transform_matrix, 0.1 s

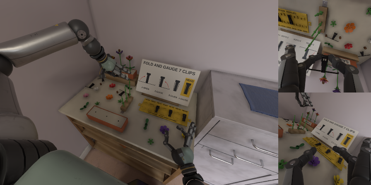R 432 -24 893, 84 54 2, 46 -75 48, 44, tips 0 -31 145, 23 101 131, 0 30 147, -23 103 129. L 597 386 1014, 40 -15 -90, -6 98 -20, 15, tips 0 18 144, 23 -87 141, 0 -14 146, -23 -84 143. Base. Head 23 44. Camera 129 33 1417, 66 28 -70, 39 -92 0
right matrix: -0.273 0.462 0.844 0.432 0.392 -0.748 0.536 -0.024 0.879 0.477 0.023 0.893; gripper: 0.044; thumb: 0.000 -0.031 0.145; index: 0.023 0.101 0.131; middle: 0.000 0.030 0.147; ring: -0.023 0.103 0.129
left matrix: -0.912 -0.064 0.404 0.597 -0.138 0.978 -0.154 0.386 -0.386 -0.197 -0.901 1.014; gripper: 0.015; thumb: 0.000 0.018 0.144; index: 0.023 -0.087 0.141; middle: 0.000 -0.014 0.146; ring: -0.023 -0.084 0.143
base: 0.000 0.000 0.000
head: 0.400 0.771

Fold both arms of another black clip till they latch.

right matrix: -0.273 0.462 0.844 0.432 0.390 -0.748 0.536 -0.024 0.879 0.476 0.024 0.893; thumb: 0.000 -0.032 0.145; index: 0.023 0.103 0.129; ring: -0.023 0.102 0.129
left matrix: -0.891 0.194 0.410 0.591 0.136 0.977 -0.166 0.356 -0.432 -0.092 -0.897 1.022; gripper: 0.000; thumb: 0.000 -0.003 0.134; index: 0.023 -0.090 0.139; middle: 0.000 0.020 0.126; ring: -0.023 -0.088 0.140
